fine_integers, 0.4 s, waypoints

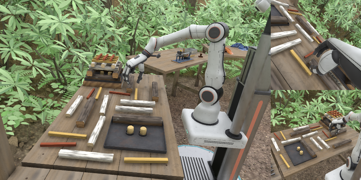R 542 -173 94, 4 4 -100, 92 38 6, 53, tips 21 30 177, 34 104 178, 9 103 178, -14 57 93, -30 55 84. Base. Camera 493 1058 600, 2 -91 -42, -100 -5 6
54204,-17322,9423,17379,26027,927,5258,2139,2967,17671,3351,10362,17843,921,10348,17796,-1363,5703,9308,-3037,5502,8415,0,0,0

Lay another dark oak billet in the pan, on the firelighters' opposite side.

55950,-29510,7974,21791,22070,824,5243,2147,2976,17673,3352,10356,17845,918,10342,17800,-1365,5705,9326,-3013,5503,8419,0,2,0
